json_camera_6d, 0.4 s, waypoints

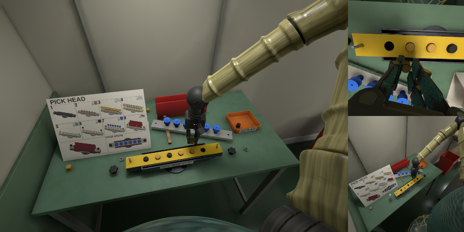R 85 99 777, -1 72 70, -100 -5 4, 18. Base. Head -22 44. Camera 1575, 0 -72 -70
{"arm": {"position": [0.085, 0.099, 0.777], "rotation": [-0.066, 0.696, -0.715, -0.998, -0.054, 0.040], "gripper": 0.018}, "base": [0.000, 0.000, 0.000], "head": [-0.384, 0.768]}

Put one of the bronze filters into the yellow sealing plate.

{"arm": {"position": [0.133, 0.121, 0.755], "rotation": [-0.066, 0.693, -0.717, -0.998, -0.047, 0.046], "gripper": 0.000}, "base": [0.000, 0.000, 0.000], "head": [-0.384, 0.768]}
